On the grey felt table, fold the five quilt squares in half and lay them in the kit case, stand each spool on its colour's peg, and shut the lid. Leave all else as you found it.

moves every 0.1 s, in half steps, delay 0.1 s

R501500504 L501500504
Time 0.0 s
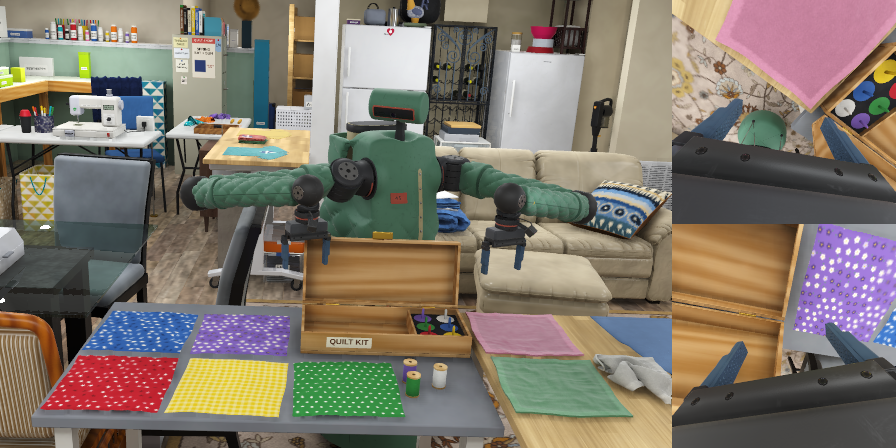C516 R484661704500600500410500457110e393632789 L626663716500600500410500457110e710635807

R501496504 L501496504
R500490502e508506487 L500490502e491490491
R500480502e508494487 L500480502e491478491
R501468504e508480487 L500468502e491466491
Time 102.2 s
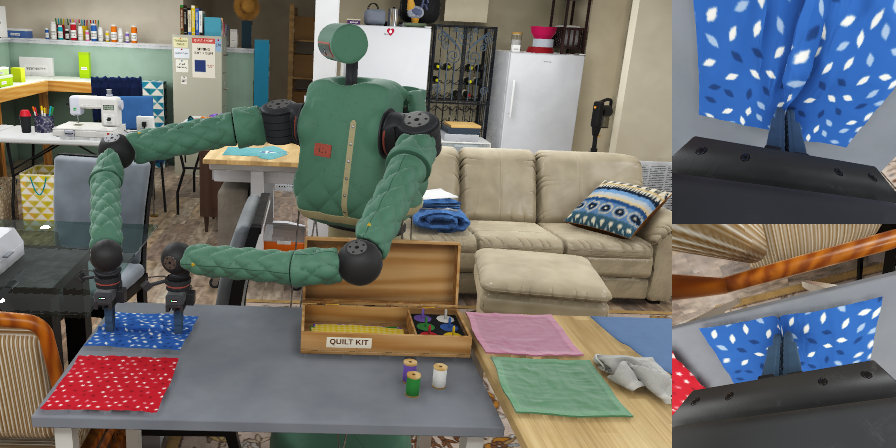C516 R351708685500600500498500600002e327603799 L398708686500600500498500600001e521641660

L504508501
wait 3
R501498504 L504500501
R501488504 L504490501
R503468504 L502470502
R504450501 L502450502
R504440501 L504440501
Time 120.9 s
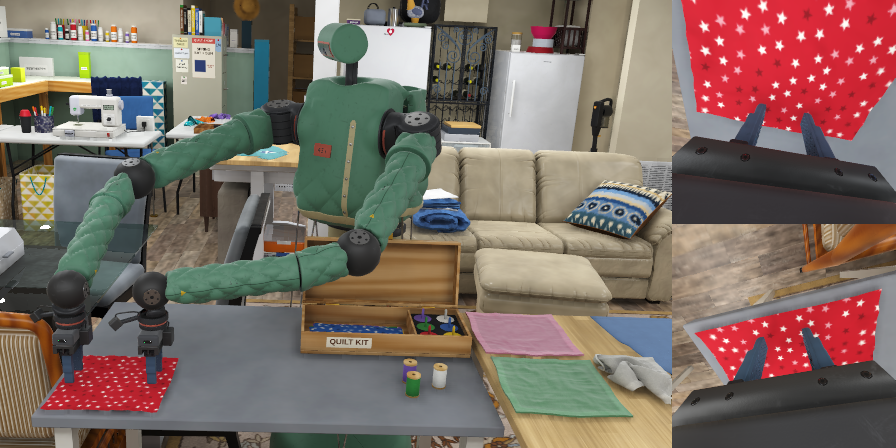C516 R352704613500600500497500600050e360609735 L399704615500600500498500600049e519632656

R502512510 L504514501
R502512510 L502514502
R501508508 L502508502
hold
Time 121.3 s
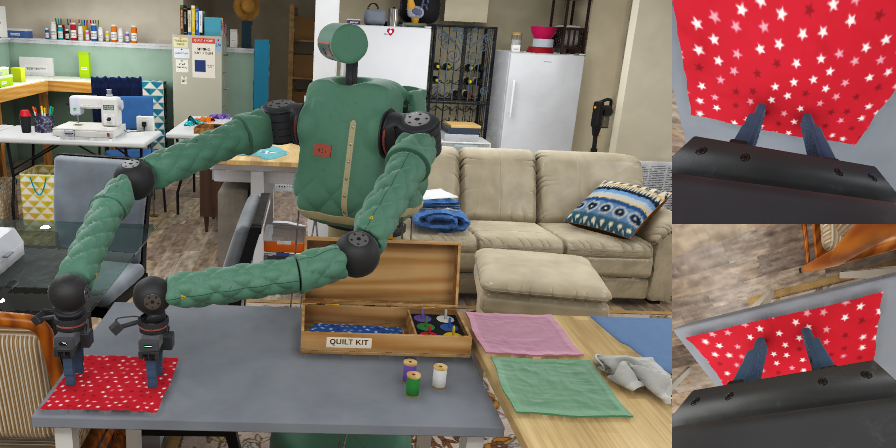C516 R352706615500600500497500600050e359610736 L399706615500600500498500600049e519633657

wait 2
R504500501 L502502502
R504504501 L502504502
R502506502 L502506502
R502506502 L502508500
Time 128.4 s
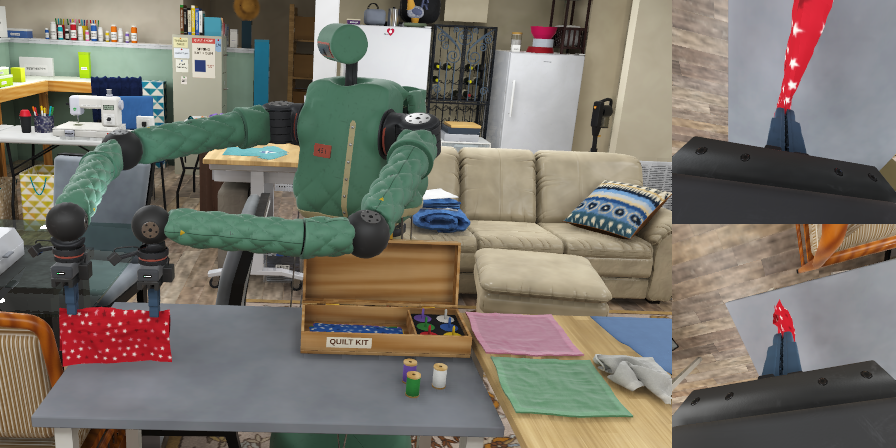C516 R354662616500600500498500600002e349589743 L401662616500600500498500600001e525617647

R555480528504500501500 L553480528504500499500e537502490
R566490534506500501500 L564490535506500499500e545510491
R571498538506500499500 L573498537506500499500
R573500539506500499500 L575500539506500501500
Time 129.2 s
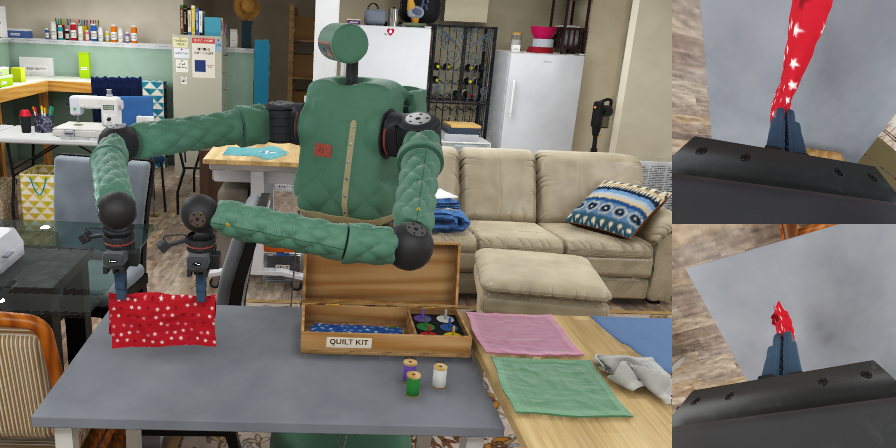C516 R382659630499600507498493600002e346587748 L429659631499600507498493600001e554624643

R573500539506500499500e511500482 L573500539506500499500
R573500539506500501500 L573502541506502499500
R575500539506500499500 L575500539506500499500e561508501
R575502539506500499500 L575502539506500501500e563508502
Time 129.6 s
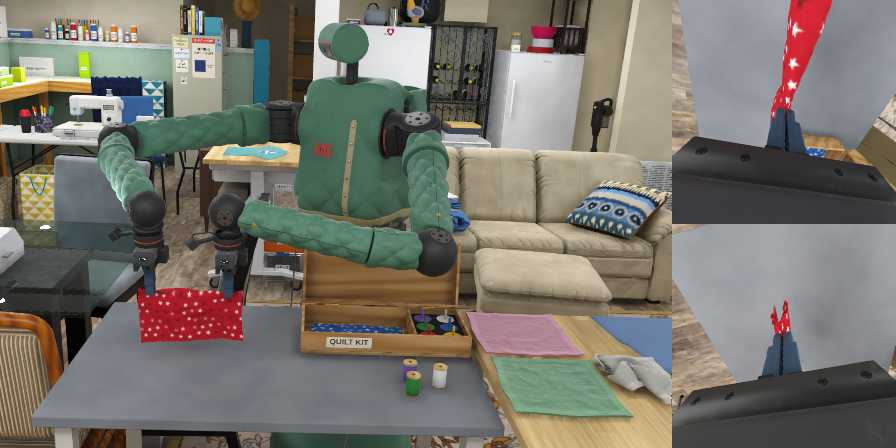C516 R396659638499599510498490599002e346586747 L443659639500599511498489599001e568627644

R575502541506500499500 L575500539506500501500
R575500539506500501500 L575500541506500499500
R575500541506500501500 L575500541506500499500
R575500539506500499500 L575502539506500499500
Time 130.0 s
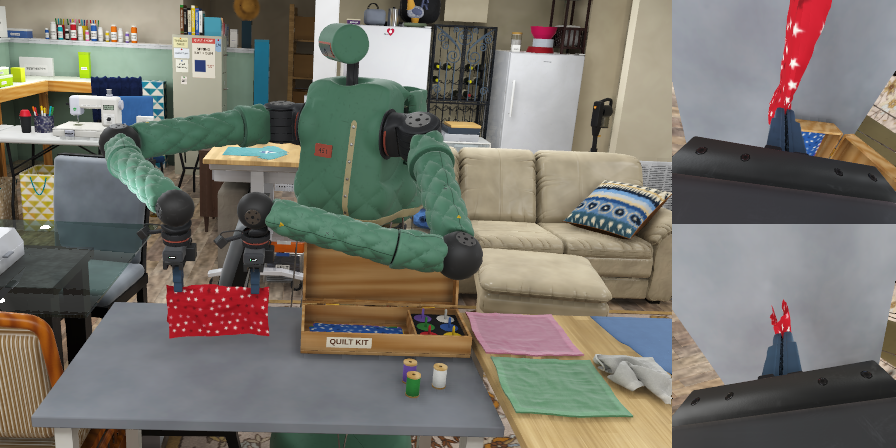C516 R412659646499599514498486599002e347587746 L459658647499599514498486599001e583629645

R573500539506500499500 L573502539508500499500
R573500539506500499500 L573502539
R571500540506500499500 L571500540506500499500
R573502539506500499500e522500470 L571500540506500499500
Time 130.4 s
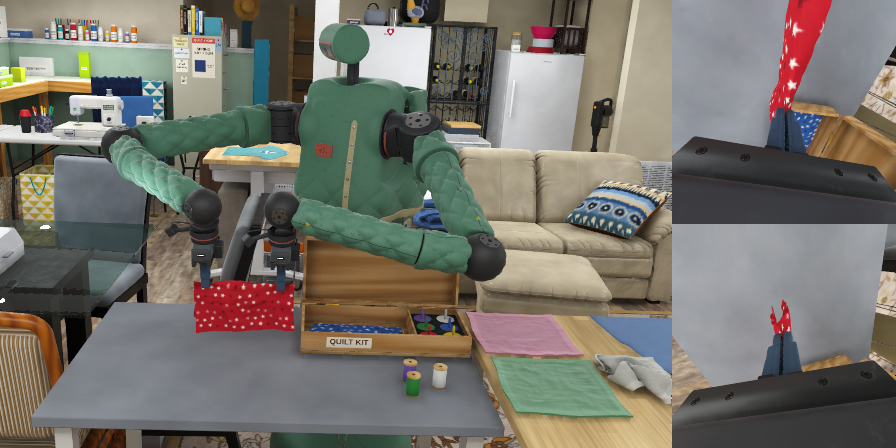C516 R427659654499598518498482598002e349588742 L474658655499598518498482598001e598630649

R571502540506500501500e525502468 L571500540506500499500
R573502541506500501500e524506470 L575500541506500501500
R573500541506500499500 L573500541506500501500
R571502542506500499500 L571504542506500499500
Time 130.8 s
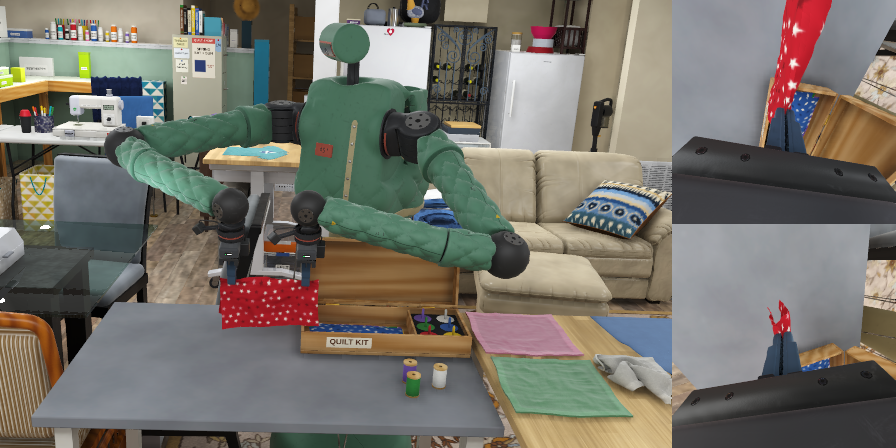C516 R442659662499598522498478598002e353588737 L489658663499598522498478597001e614629653

R569500542506500499500 L569500542506500499500
R569502544506500499500 L569502542506500499500
R567502544506500499500 L569502542506500499500e565480526
R569502544506500499500 L569502544506500499500e565478528
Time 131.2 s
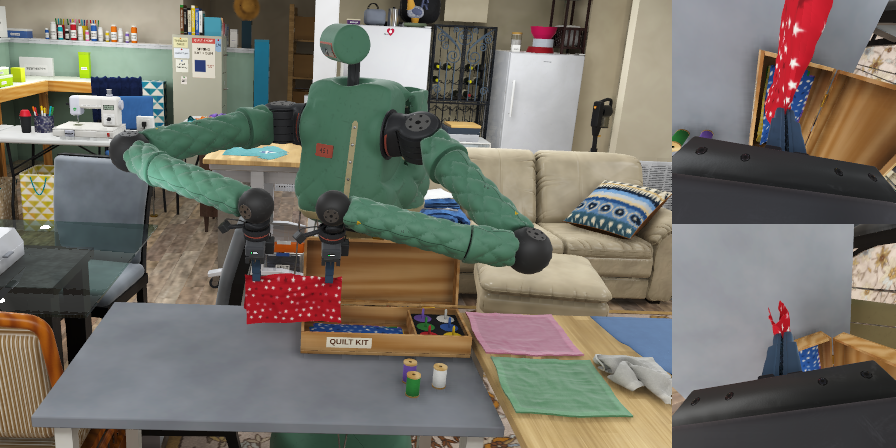C516 R457659670499597526498474597002e358590732 L504659671499597526498474597001e629626659

R569504544506500501500 L570500546508500499500e567476530
R570504546506500501500 L570502546508502499500
R569502544506500499500 L567502542506502501500
R569502544506500499500 L567502544506500501500
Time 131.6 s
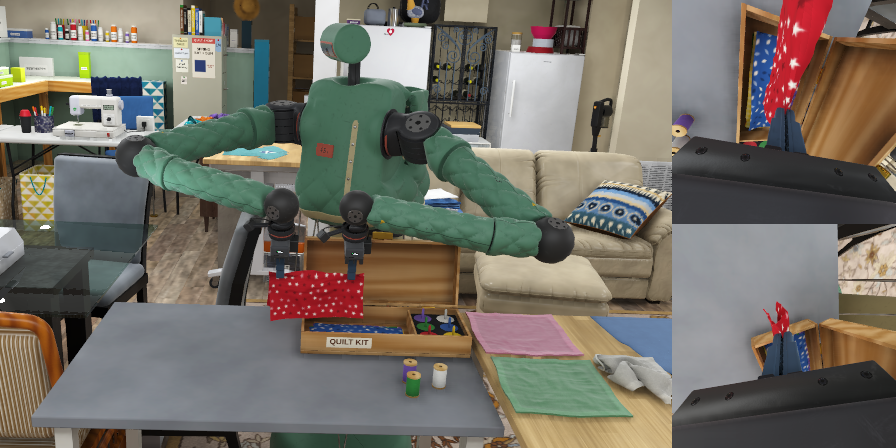C516 R472659679499595530498470595002e364593726 L519659680499595530499470595001e644621667

R567502544506500499500 L570502546506500499500
R567502544506500499500 L569502544506500499500
R570502546506500499500e543512465 L569502544506500499500
R570504546506500501500e547508462 L567502544506500499500
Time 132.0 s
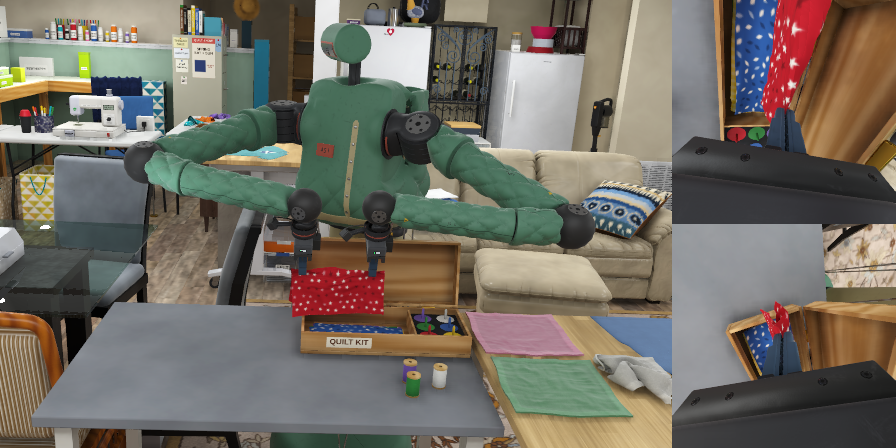C516 R487659688499594534498466594002e372595719 L534659688499594534498466594001e660613677

R559508542506500501500 L561506543506500499500
R548512539506500499500 L550514539506500499500
R536522537 L536522535
R521528533 L521528533502500500500
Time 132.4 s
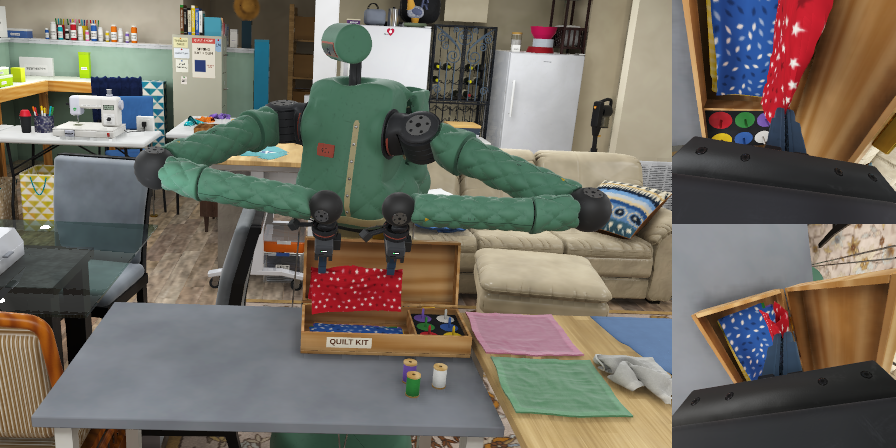C516 R497662695498593537498463593002e379599714 L545661696499593537498463593001e670605685

R509536529 L509534529
R502538524 L502538524
R498530516 L499530518
R500518512 L500520512
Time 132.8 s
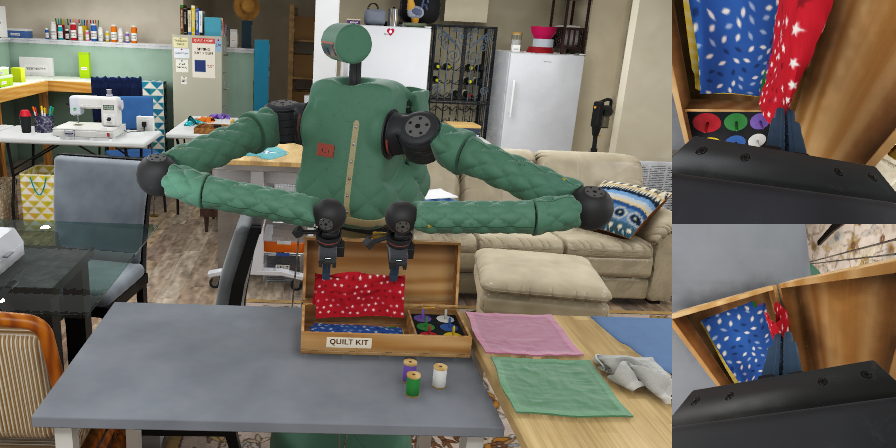C516 R499669700499593537498463593002e380603715 L546668701499593538498462593001e671606687

R499510508
hold
hold
hold
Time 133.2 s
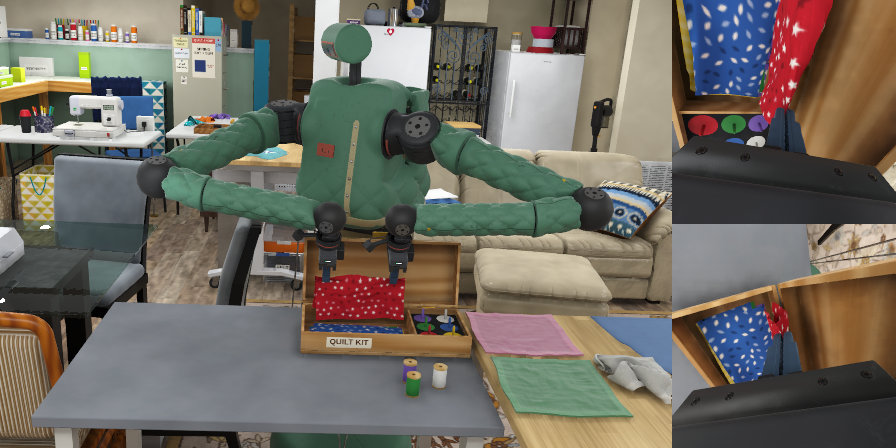C516 R499670701499593537498463593002e380604715 L546669701499593538498462593001e671606688

hold
L499502504
R496502503 L497502505
L495502505
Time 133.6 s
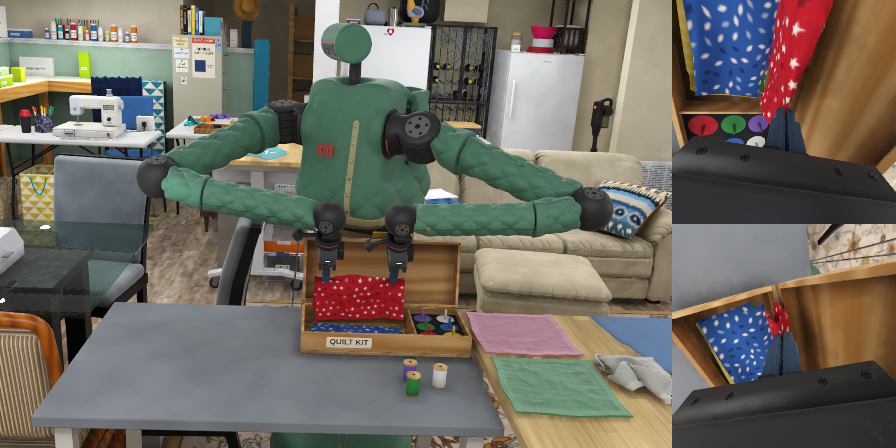C516 R499670701499593537498463593002e379604715 L546669702499593538498462593001e671607687

R496502503 L496502503
hold
hold
hold
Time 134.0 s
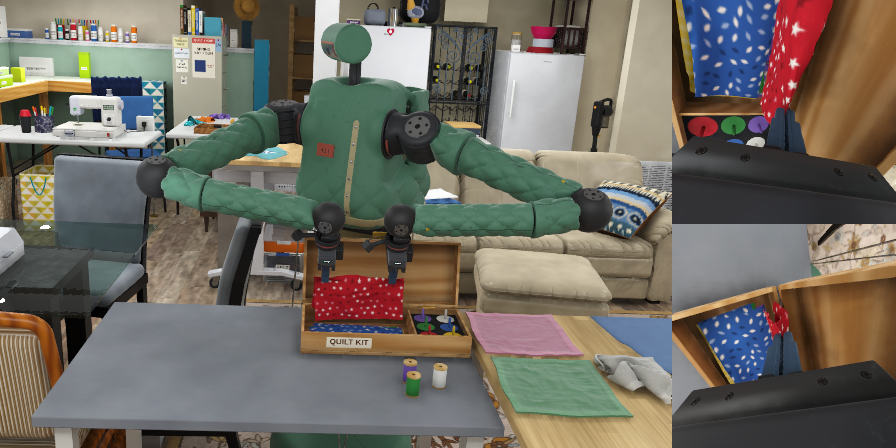C516 R498670701499593537498463593002e379604716 L546669701499593538498462593001e671607687

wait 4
R498504502 L498504502
R500508500 L500508500
R499512496 L499514496
R501518492 L501520494
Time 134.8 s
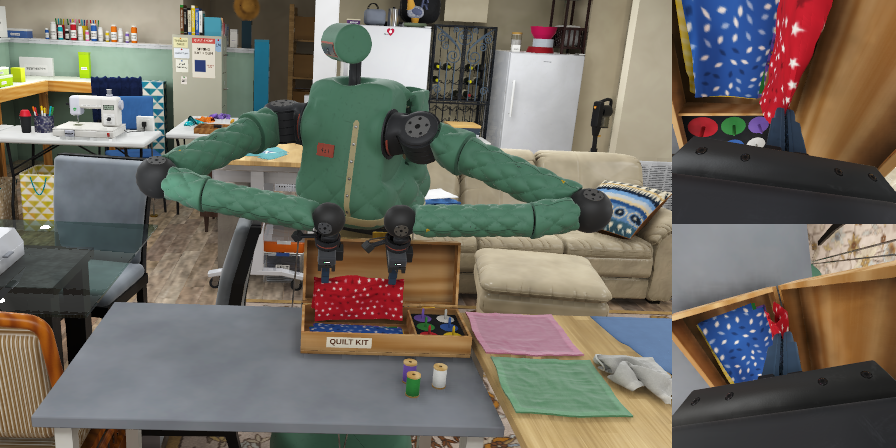C516 R498671700499593537498463593002e379605716 L546670701499593538498462593001e671607687

R500522490 L501524492
R500524490 L501526492
R498522490 L498524490
R498522488 L498524488
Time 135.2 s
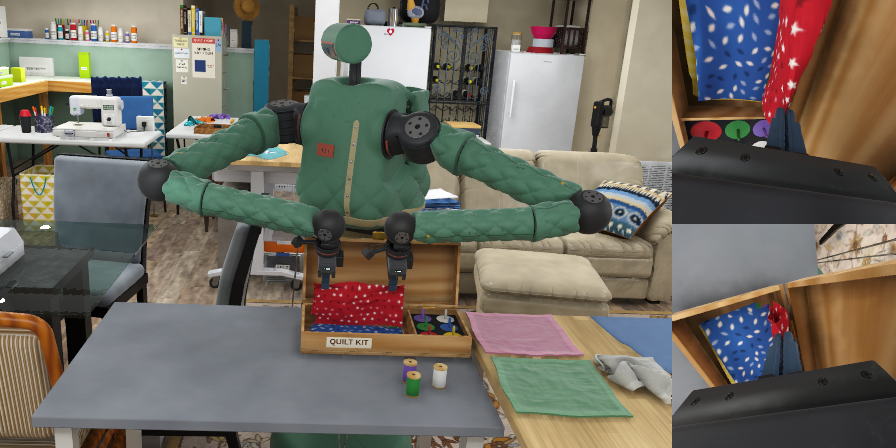C516 R498675698499593537498463593002e381607715 L546675699499593538498462593001e670609687

R500522486 L500522486498500500500
R500522484498500500500 L500522484
R500520484 L501520482498500498500
R499520482498500498500 L499520482496500499500
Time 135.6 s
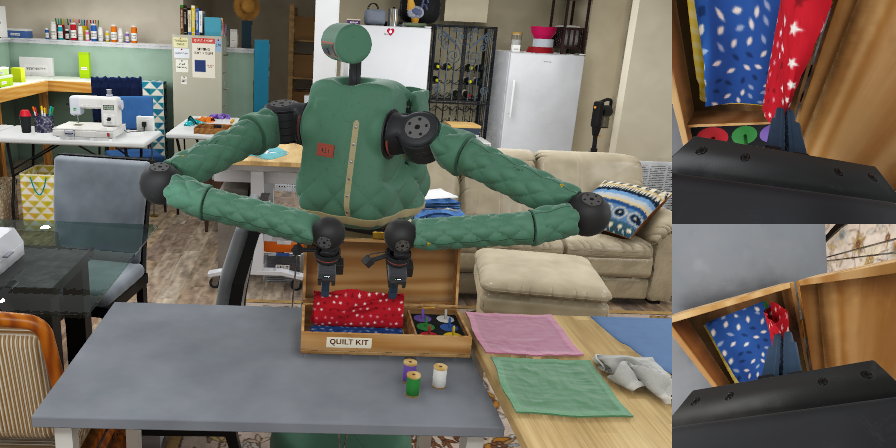C516 R498679694499593537498463593002e382609715 L546679695499593537498463593001e670610687

R499522482496500499500 L499520482
R500520484 L500520484
R500520484496500501500 L500520484496500501500
R499520482 L500520484
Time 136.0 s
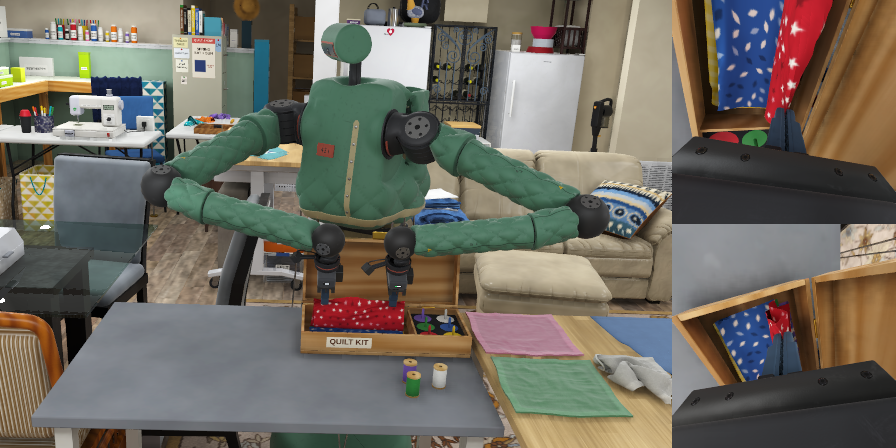C516 R499683690499594535498465594002e383610715 L546683691499593536498464593001e669612687

R499520482496500501500 L500520484496500501500
R499520482 L499520482496500499500
R499520482494500499500 L499520482496500499500
R499520482494500499500 L499520482494500499500
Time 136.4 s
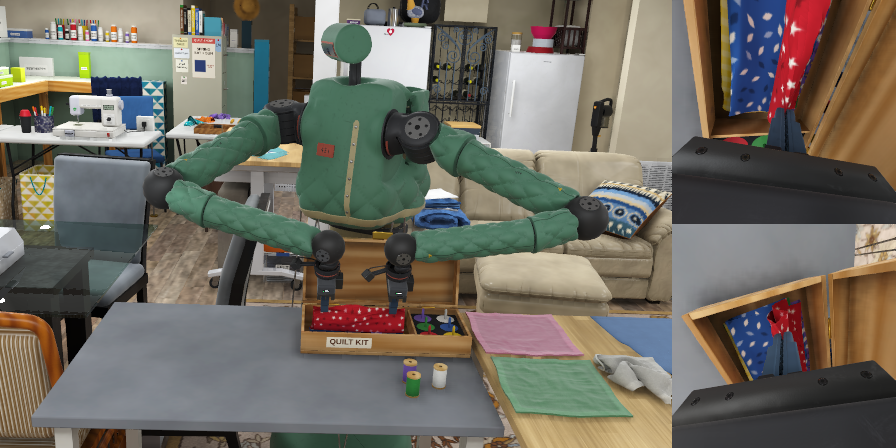C516 R499688686499594533498467594002e385612714 L546687687499595533498467594001e668613687

R499520482492500499500 L501520482494500501500
R501520482492500501500 L501520482492500499500
R501520482492500499500 L501520480492500499500
R499518480492500499500 L499518480492500499500
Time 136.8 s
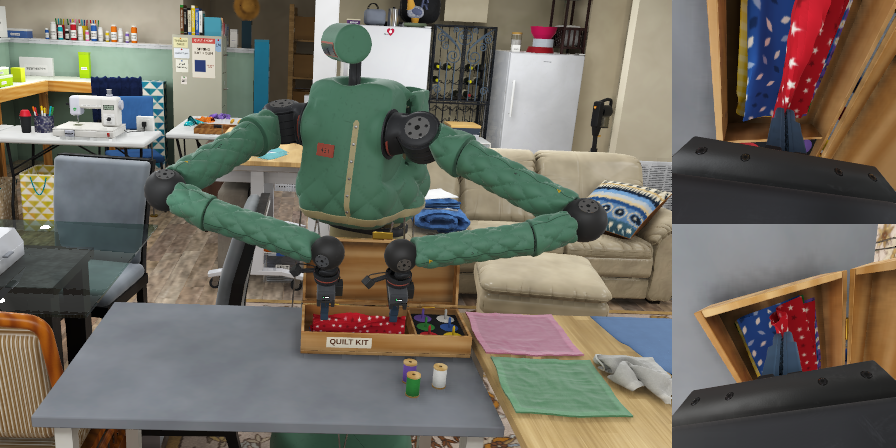C516 R499691681499596528498472596002e386613714 L546691683500596528498472596001e668614687

R499518478490500500500 L499516478490500500500
R499516478488500500500 L499516478488500500500
R501514478488500500500 L501516478488500500500
R499512478490500500500 L501514480488500500500
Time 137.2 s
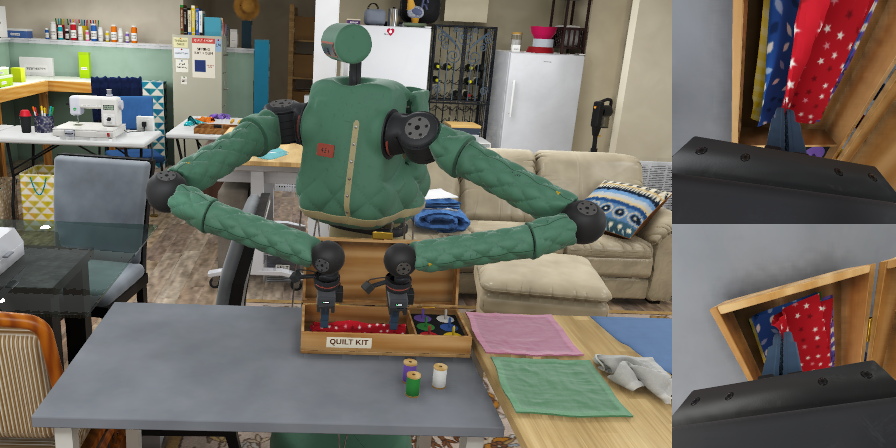C516 R499695677499598521498479598002e386613713 L546695677500598522498478598001e667615687

R500510484492500499500 L500510484490500500500
R501508492494500499500 L498506490
L499502496496500501500
R498500500498500500500
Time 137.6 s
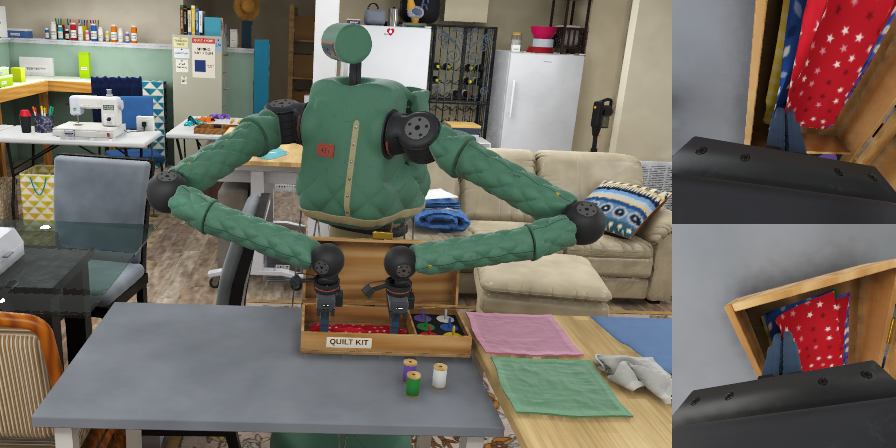C516 R499697673500599516498484599002e387614713 L546697674500599516498484599001e667616687

R498500502
hold
R500502502500500500518 L498502502500500500518
hold
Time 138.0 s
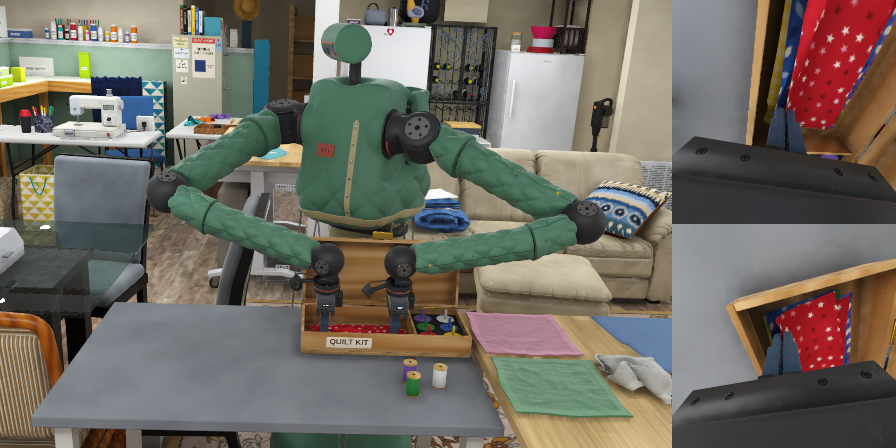C516 R499697673500599516498484599002e387614713 L546697674499599515498485599001e667615687

hold
hold
hold
hold
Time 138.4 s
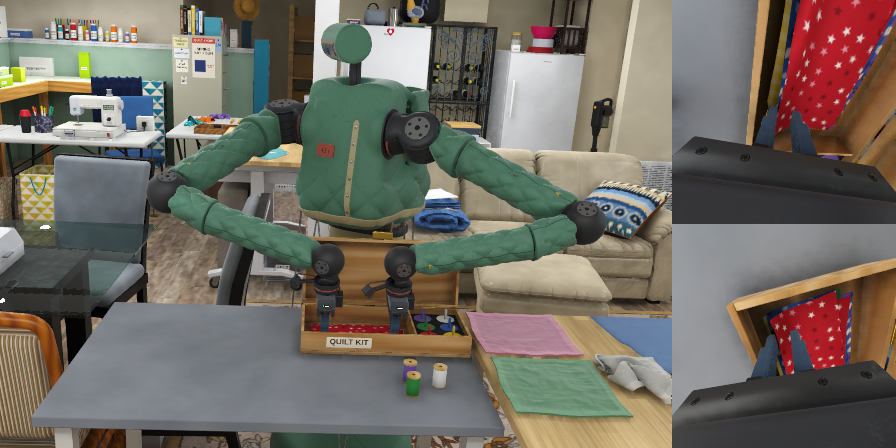C516 R499697673500599516498484599020e387614713 L546697674499599516498484599019e667616687

hold
R498500502
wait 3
R500496502 L501494504e495492493
R500488502 L501488504
R498478502 L498478502
R498470502 L500470502502498498500
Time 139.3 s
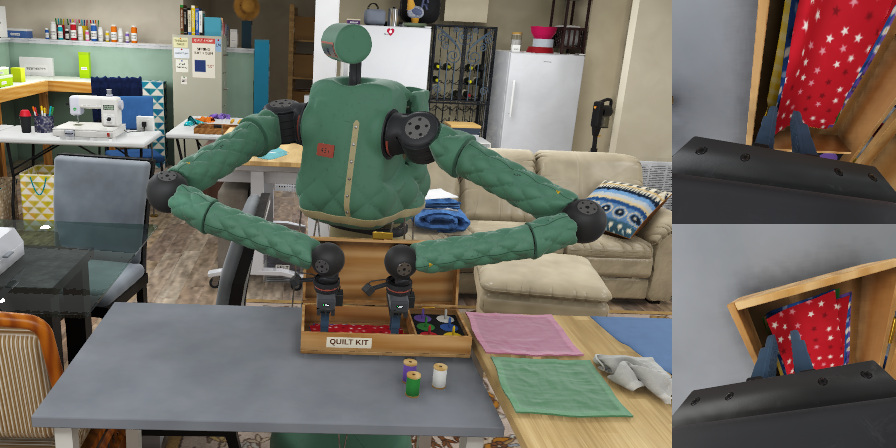C516 R499695673500599516498484599020e386612713 L546695674499599515498485599019e668614686

R500462502 L502462500
R502458500498500500500e502470490 L502456500
R504452497494500499500 L504452497494500499500
R505446495490500500500 L505448495488500500500
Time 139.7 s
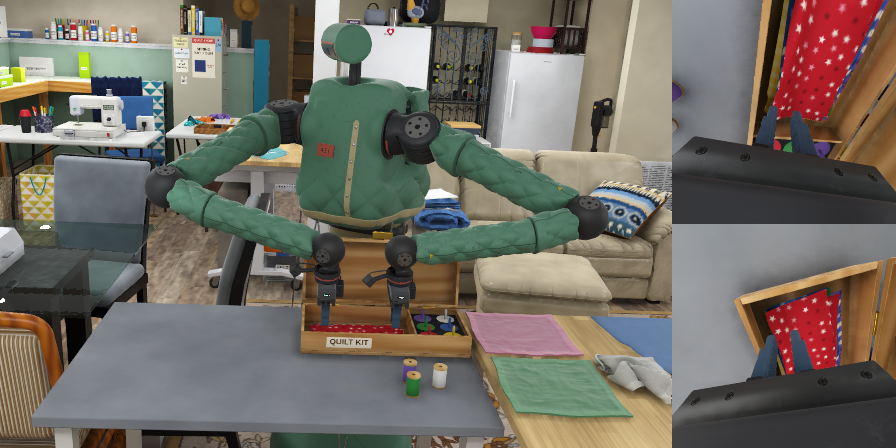C516 R499687672500599515498485599020e385607712 L547687674500599516497484599019e669610686

R507444493488500500500 L507444491486500500500
R509446491486500500500 L509446491486500500500
R507458493488500500500 L507458493490500500500
R503472495492500499500 L504472497492500499500
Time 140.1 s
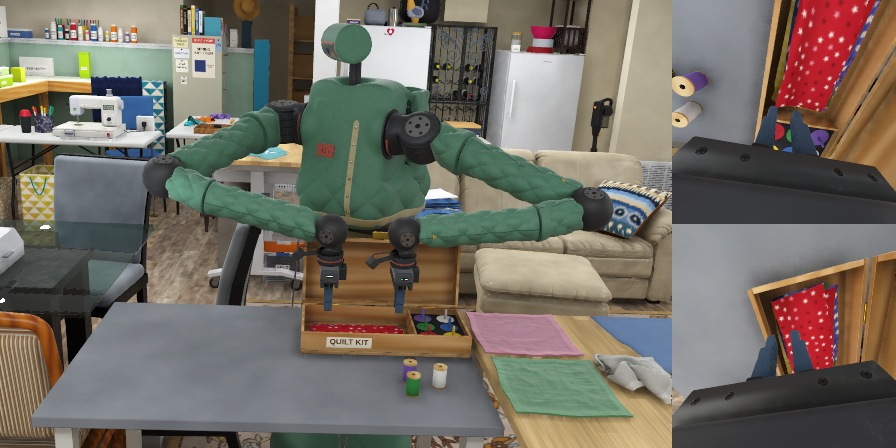C516 R501676670500600506498494600020e385600711 L548675671500600506497494600019e672604687

R502488500 L502488498
L500496500
hold
R498502502
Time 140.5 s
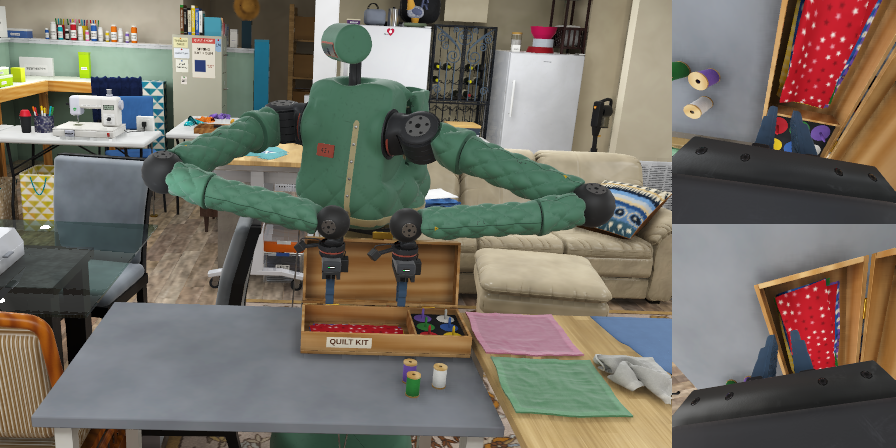C516 R502673670500600504498496600020e384599711 L549673671500600504497496600019e672604688

R498500502
R498492502e506488497 L499492504e497492496
R498478502e505474495 L499478504e497476496
R498462502e506460497 L500462502e497462496
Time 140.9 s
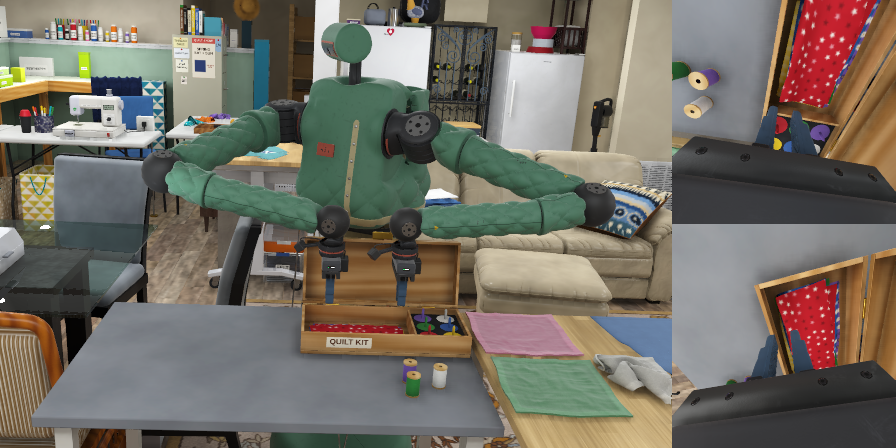C516 R501671670500600504498496600020e384597711 L549671671500600504497496600019e672601687

R499450504e504454497 L500450502e497456496
R501448504e504454497 L499448504e497456496
R501454504e506458497 L499454504e497460496
R498460502e506460497 L498460502e497462496
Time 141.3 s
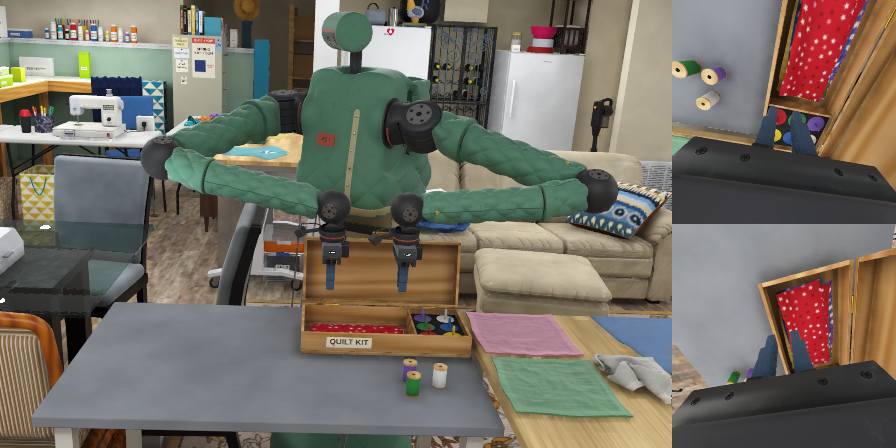C516 R502660670500600504498496600020e384587711 L549660671500600504497496600019e672592687

R498462500e506460497 L500462500e497462496
R498464502e506462497 L500464502e497464496
R501468504e506466497 L498468502e497468496
R499466504e506466497 L498466502e495468497
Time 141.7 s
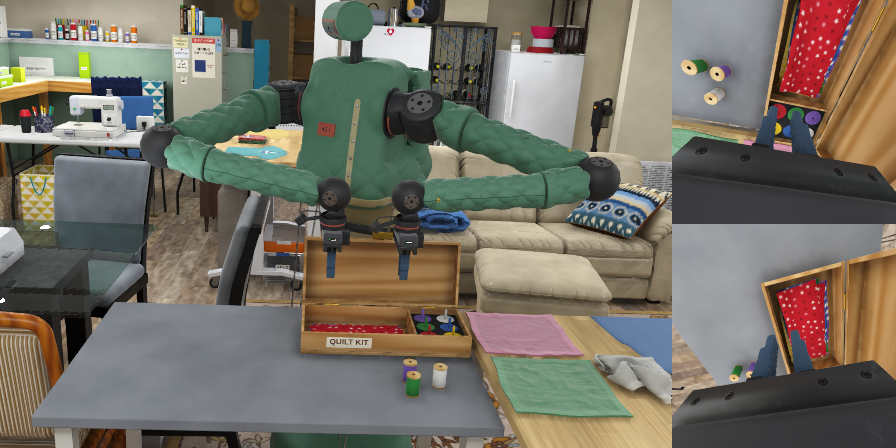C516 R501653670500600504498496600020e384579711 L549653671500600504497496600019e672584687

R498466502e506466497 L498466502e495466497
R498478502e506472497 L501478504e496470499
hold
hold
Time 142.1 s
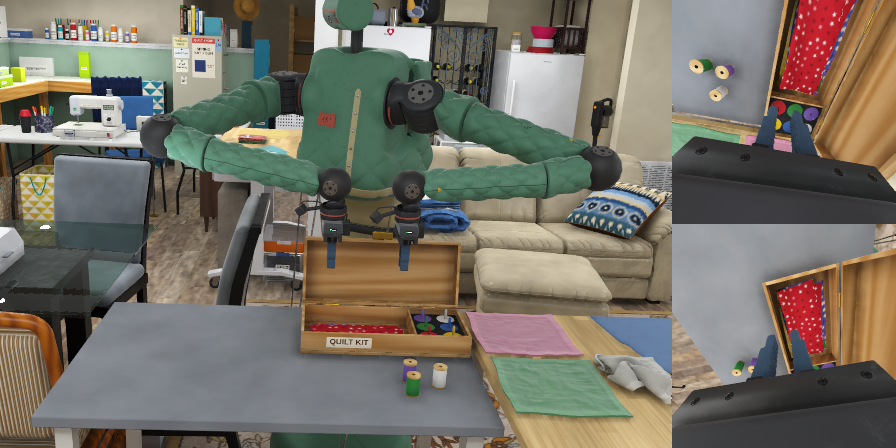C516 R501648670500600504498496600020e384574711 L549648671500600504497496600019e672578687

hold
hold
hold
R489494510 L500504500500506500536
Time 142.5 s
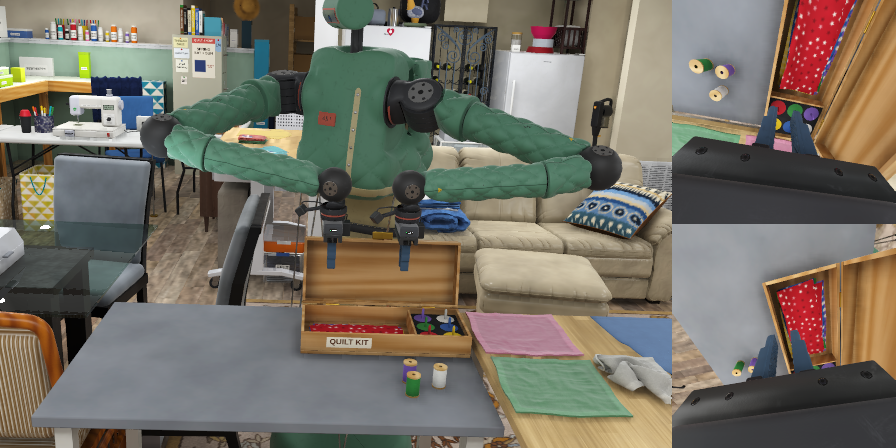C516 R501648670500600504498496600020e384574711 L549648671500600504497496600019e672578687

R474488516498502500500 L503508493500512502500
R453478523 L508514485502520502500
R436472532500502500500 L511520476503526504500
R425468536500504500500 L514524472503530504500
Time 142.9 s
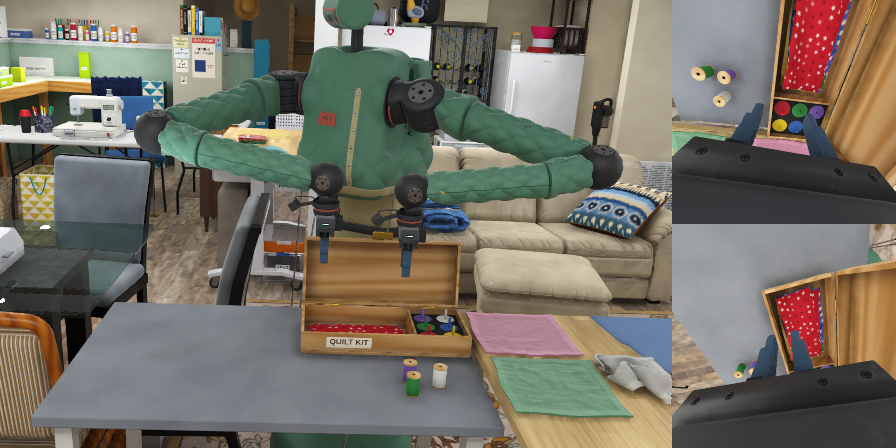C516 R493644674500600503499497600020e376571716 L550651667499600505510495599055e673578688

R419466539 L516526469503534504500
R419464539500504500500 L516526469503536504500
R421464538500504500500 L516526469501534504500
R421464538498504500500 L516526469501534506500
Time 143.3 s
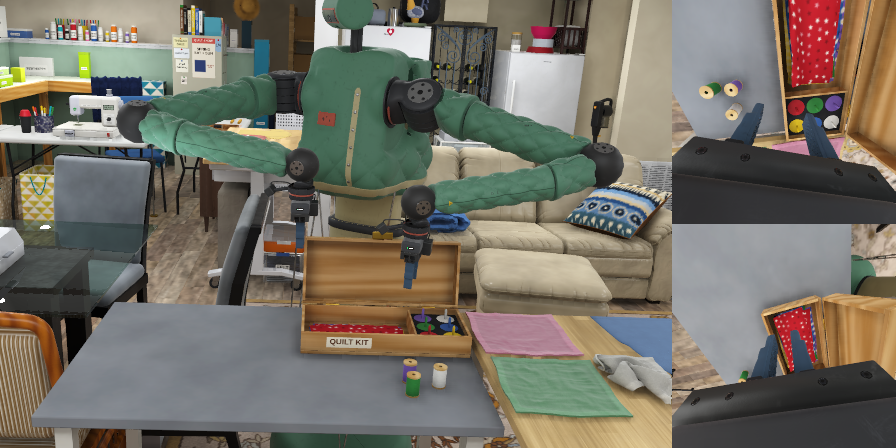C516 R477637681500600502502497600020e361566729 L554656660498600508534494594055e674577689

R419464541498504500500e439468566 L517526467503534504500
R421466540500504502500e441466566 L516524469503534504500
R421466538500504502500e446466567 L516524469503534504500
R419466539500504500500 L516526469503534504500
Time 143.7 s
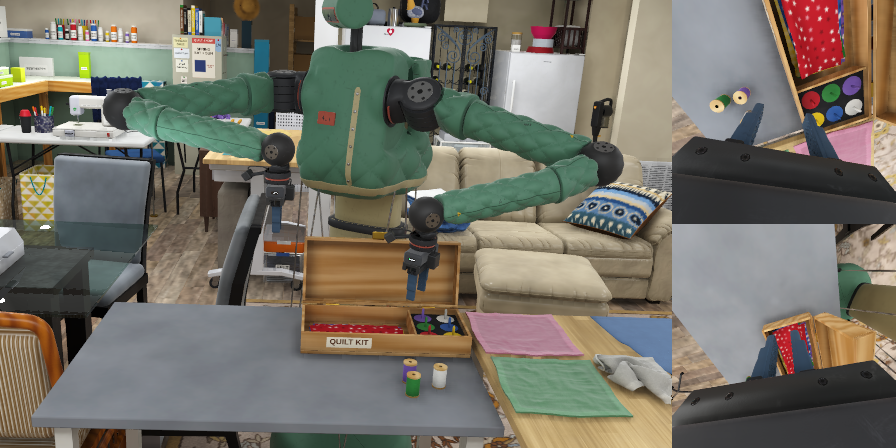C516 R460629689500600501505499600020e348560744 L557661653497599511557493582055e674577690

R421464538500504500500 L515524467503532504500
R419464539500504500500 L516526469503534506500
R419464539500504500500 L516526469503534506500
R419466541500504500500 L516526469501534504500
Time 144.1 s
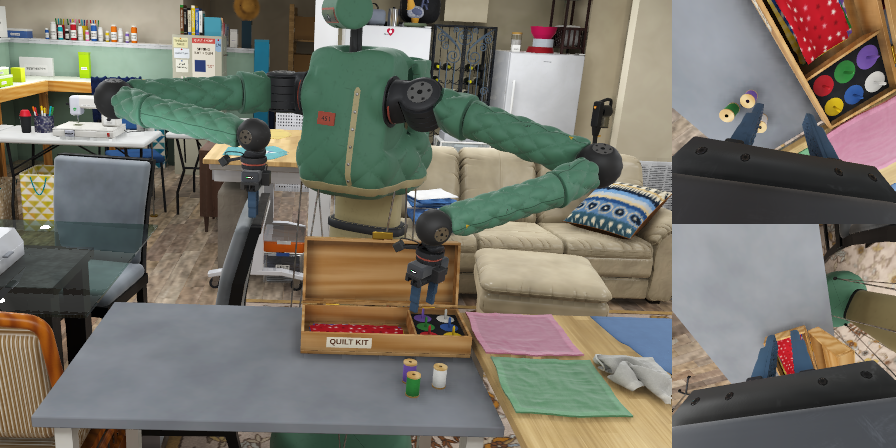C516 R443621696500600501507499600020e337555762 L561667646496599514575494566055e673578689

R419466541500504502500e459474587 L516524469501534504500
R419466539500504502500e463474589 L516526469503534504500
R421464538500504500500e469478590 L516526469503534504500
R419466539500504500500e473480591 L518526469503534504500
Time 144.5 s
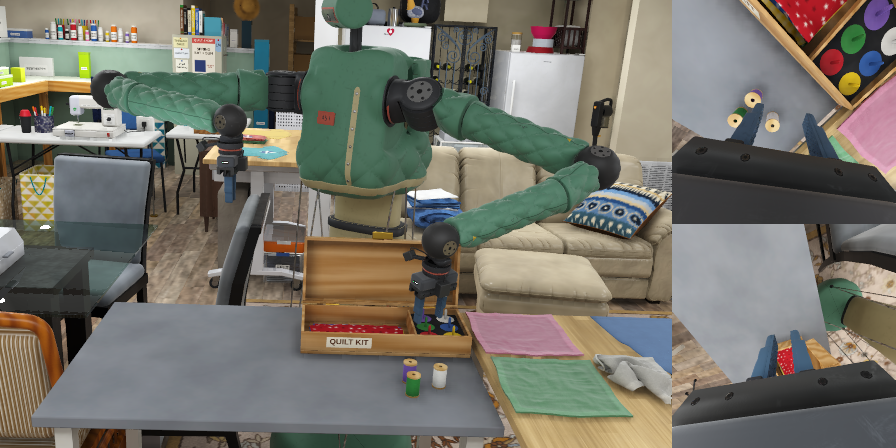C516 R427614704500600501510499599020e329551783 L564672639497599517589495545055e672580688

R419464539498504500500e476480595 L518526469503534504500
R419464541498504500500 L517524467503534504500
R421466540500504500500 L516526469503534504500
R421466538500504502500 L516526469501534506500
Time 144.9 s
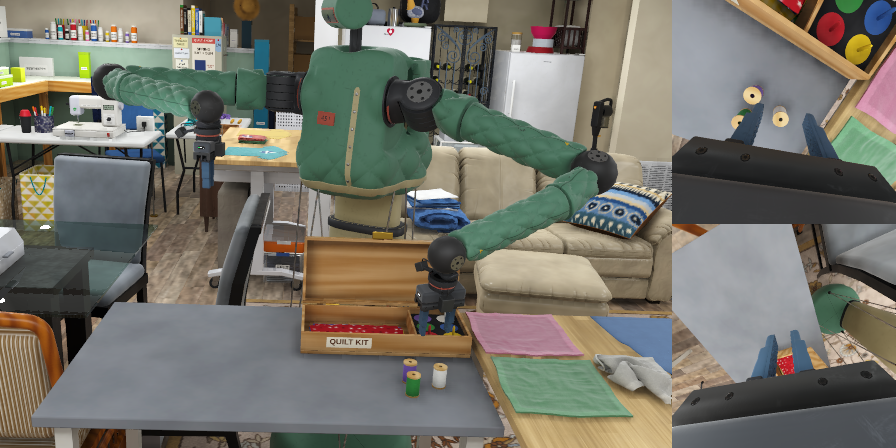C516 R411606712500600500513500599020e324548804 L567677632499598520597497522055e670583686

R427468536500504502500 L514528474501532504500
R436472530500504500500 L511532478500526502500
R441474527500506500500 L508538485500518502500
R451478522500506500500e500488542 L505544491500508502500
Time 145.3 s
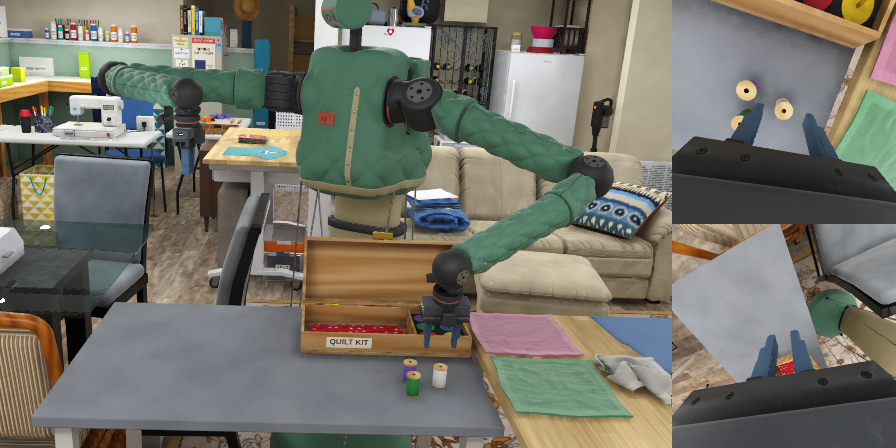C516 R397600718500600500516500599020e323547821 L570684627500598521600500503055e667586684

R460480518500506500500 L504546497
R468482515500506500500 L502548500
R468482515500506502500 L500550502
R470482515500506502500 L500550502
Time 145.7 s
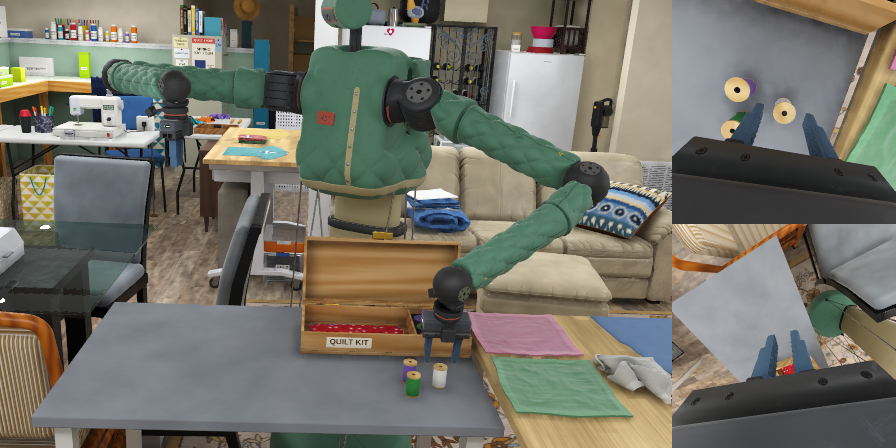C516 R389595721500600500521500598020e323546829 L570694627499598521600500502055e665591684

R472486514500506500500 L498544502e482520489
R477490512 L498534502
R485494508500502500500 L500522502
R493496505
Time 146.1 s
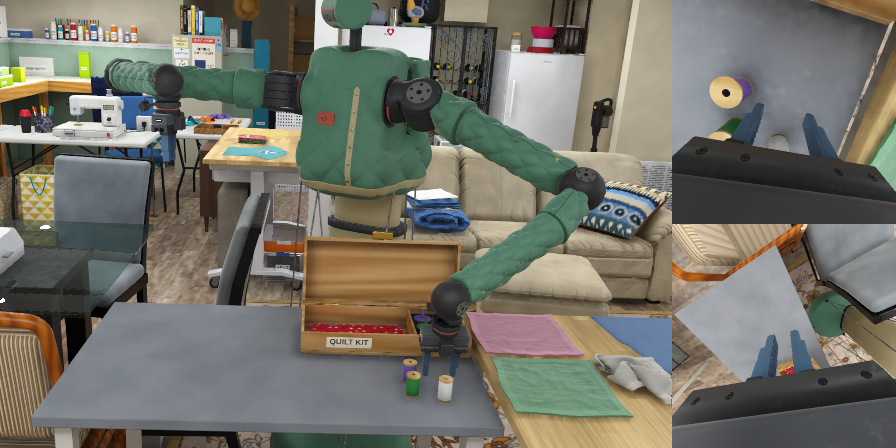C516 R385593723500600500523500597020e323546833 L570701627500598521600500502055e663594683

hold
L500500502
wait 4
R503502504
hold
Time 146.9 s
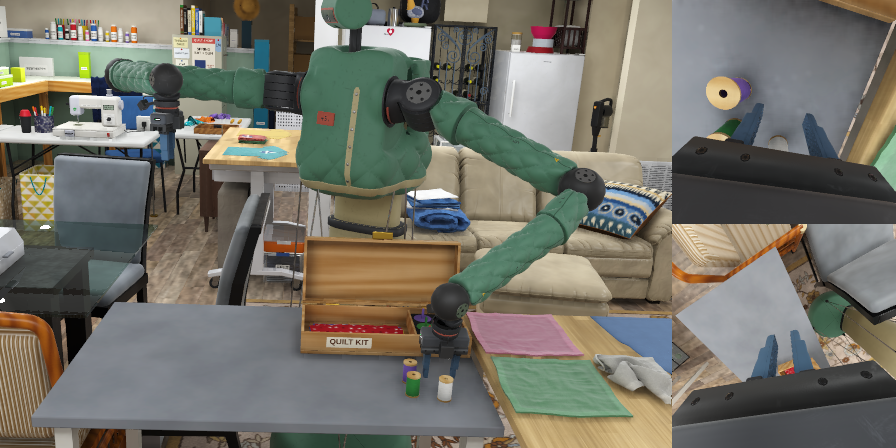C516 R384593723500600500524500597020e323546833 L570701627500598521600500502055e663594683

hold
hold
L499500496
L500500490
L503500477
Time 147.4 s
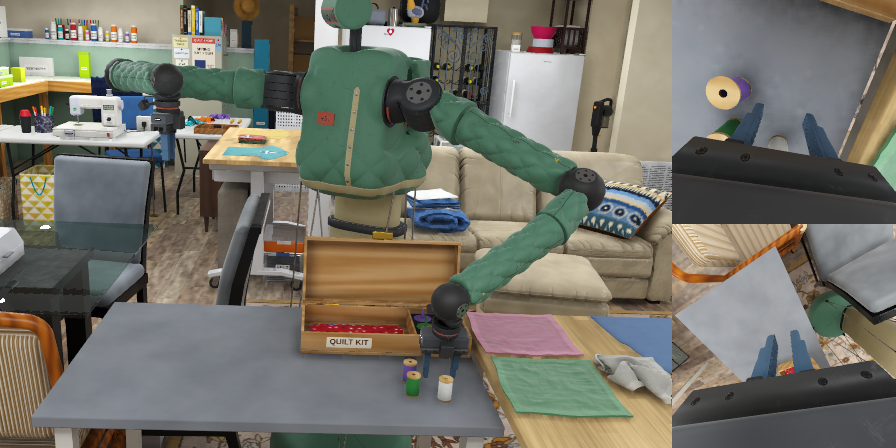C516 R385593723500600500524500597020e323546833 L570701626500598521600500502055e662594683

L503502469
L502502463
L502502463
L504500463
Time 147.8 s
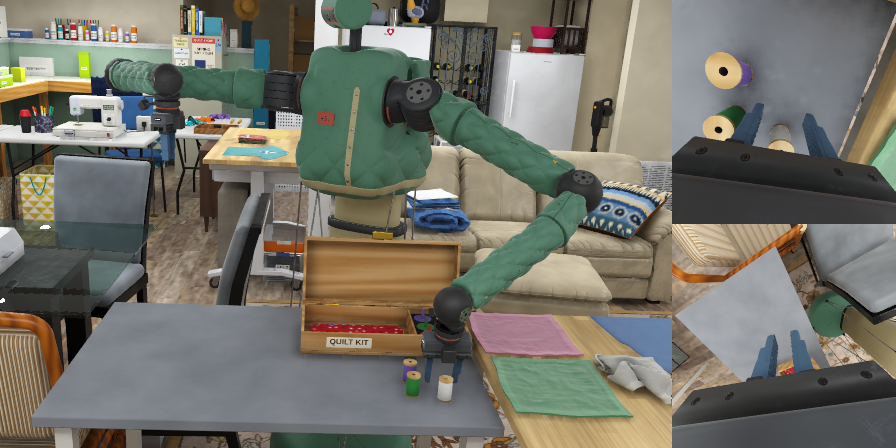C516 R385593723500600500524500597020e323546833 L571701619499598521600500502055e660596680

L505500467
L504500473
L500500484
L499500494
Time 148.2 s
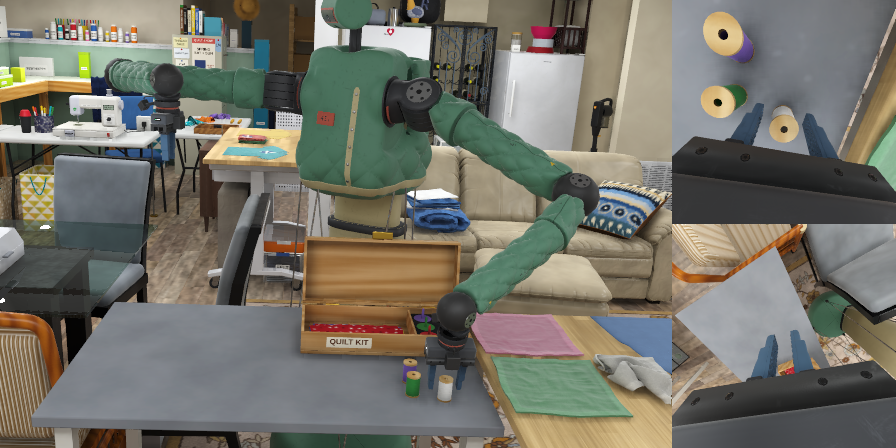C516 R385593723500600500524500597020e323546833 L572701612499598521600500502055e658597679

L500500500
hold
hold
L500500502500502500496
hold
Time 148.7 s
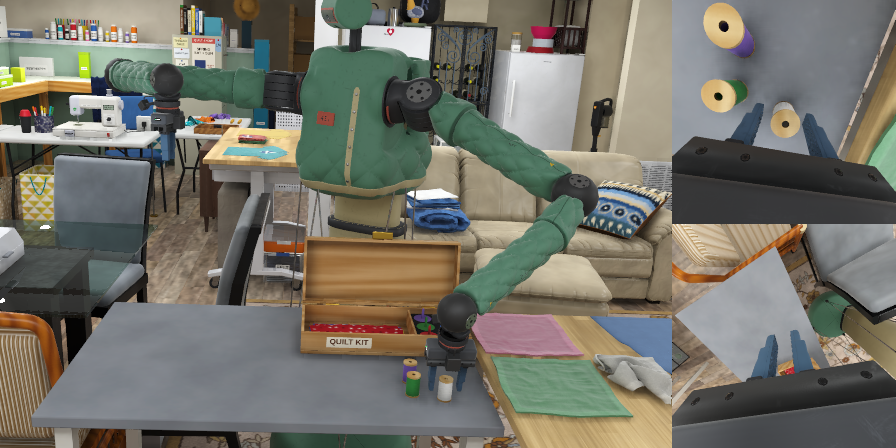C516 R385593723500600500524500597020e323546833 L572701612500598521600500502055e657597679

L500500502500500500496
hold
L500500502500500500496
hold
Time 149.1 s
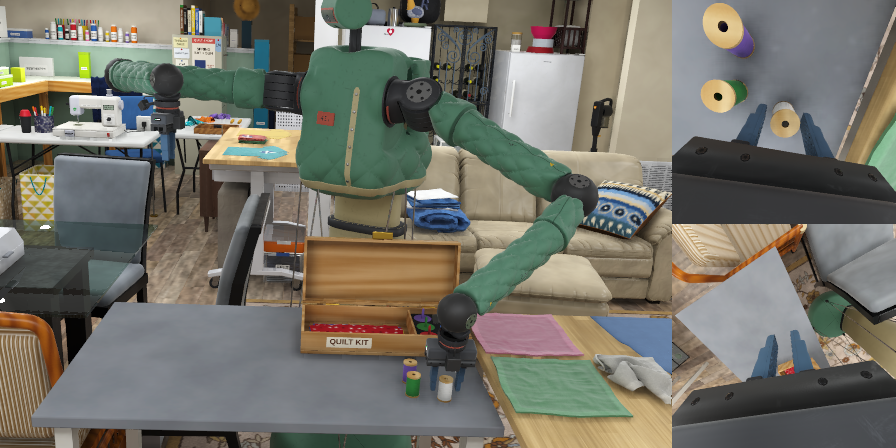C516 R385593723500600500524500597020e323546833 L572701612500598521600500502043e657597679

L498500502500500500496
hold
L500500502500500500496
hold
